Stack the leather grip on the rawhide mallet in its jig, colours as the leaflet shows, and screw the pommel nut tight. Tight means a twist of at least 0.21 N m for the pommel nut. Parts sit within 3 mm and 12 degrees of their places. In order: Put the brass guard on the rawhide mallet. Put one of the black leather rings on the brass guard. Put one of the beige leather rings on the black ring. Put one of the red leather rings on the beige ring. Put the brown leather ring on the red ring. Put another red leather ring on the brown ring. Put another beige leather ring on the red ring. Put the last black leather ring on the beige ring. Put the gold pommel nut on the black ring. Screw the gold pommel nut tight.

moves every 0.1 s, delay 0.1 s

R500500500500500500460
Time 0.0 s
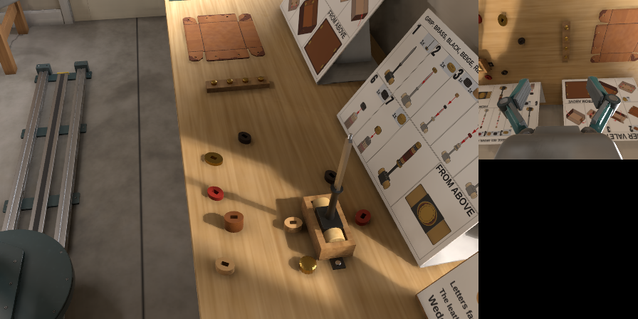C546 R508598481500600500484500599096e485549474

R499504496500500500460
R497511489500501500460
R494523477501504502500
R490535466502508505460
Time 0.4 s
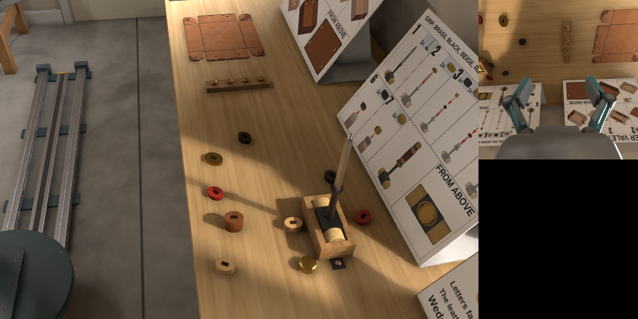C546 R507600479500600500485500599086e485550473

R487544457504513508468
R486549451504517511500
R485551449504519513500
R485551449503520514500
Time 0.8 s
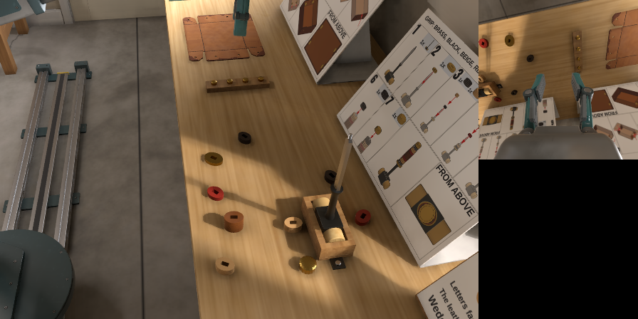C546 R503615464490599505501495600047e484562459

R485551449503521514500
R485551450502521514500
R485551449501520515500
R486551450500520515500
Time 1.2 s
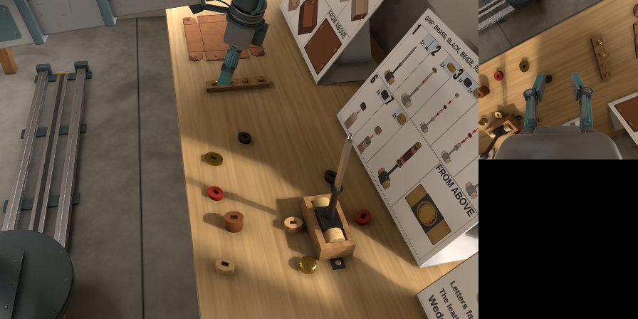C546 R497633447476596513527493596048e486579440

R486550450500517514500
R486548452500514511500
R488541459499509507500
R491531468
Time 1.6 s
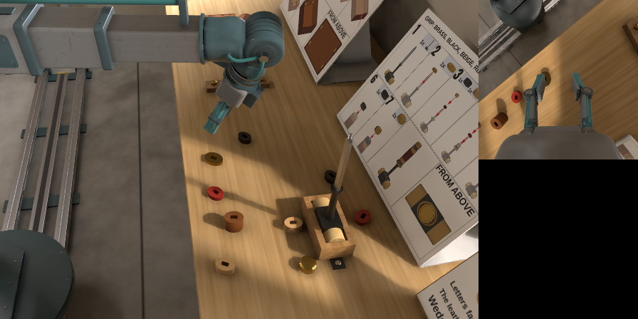C546 R492650430464591520546498589048e487597421

R495519481499501501500
R498509491
hold
R500501499
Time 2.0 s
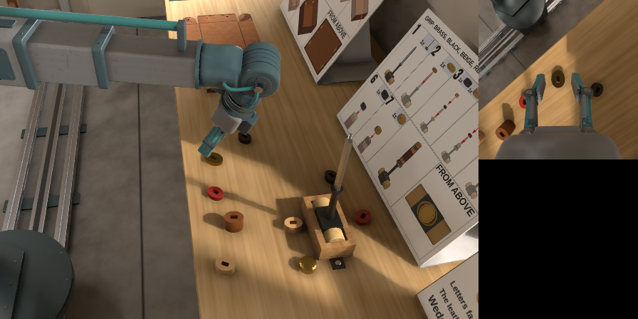C546 R490657423463591520548500588048e486604414

hold
hold
R500504500
R500510500
R500517500
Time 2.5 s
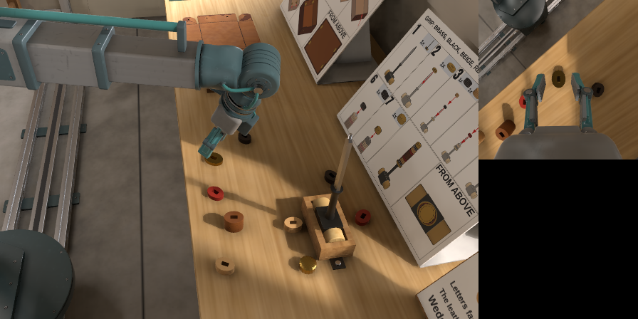C546 R490658423463591520548500588048e486605414

R500521500
R500519500
R500515500
R501509500
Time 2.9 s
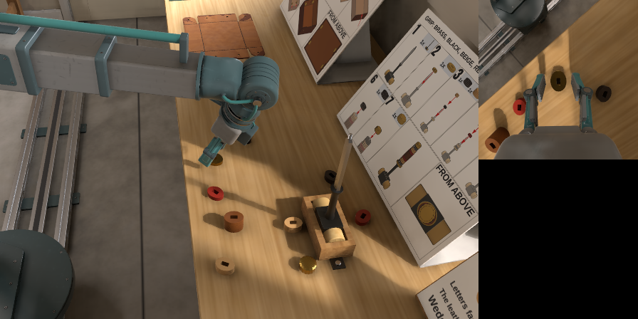C546 R490664423463591520548500588048e486610414

hold
hold
hold
R499500500500500500478
hold
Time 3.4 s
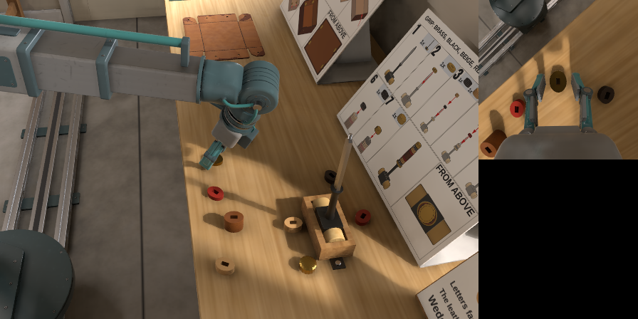C546 R490666423463591520548500588048e486612414

hold
hold
hold
hold
